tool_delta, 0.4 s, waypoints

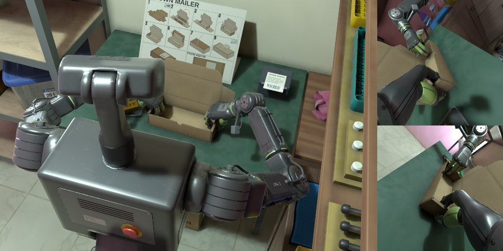R 122 1027 906, 2 98 18, -92 -5 39, 5, tips 14 40 124, 23 60 124, 7 60 124, -11 43 56, -22 42 51. L -112 1028 971, 11 98 15, -94 5 33, 5, tips 14 -35 124, 23 -54 124, 6 -55 124, -10 -43 56, -22 -42 51. Base. Camera 1889, 1 75 66, 100 -2 0

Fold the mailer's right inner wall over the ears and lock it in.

R501501500500500500495t503517493i499496499m499494498r500500500l501500501 L500499499500500500495t502484494i498507497m500506497r500500500l501500501 B558462526
